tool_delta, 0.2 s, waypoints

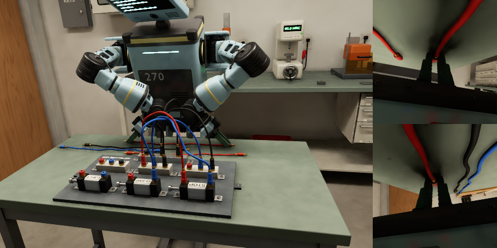R -278 462 1112, -68 71 16, -22 1 -98, 12. L 143 462 1020, 68 71 -15, 21 0 98, 12. Base. Camera 478, -2 34 94, 100 6 0

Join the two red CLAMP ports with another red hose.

R484509478502506502488 L482499474497506496488 B500500500
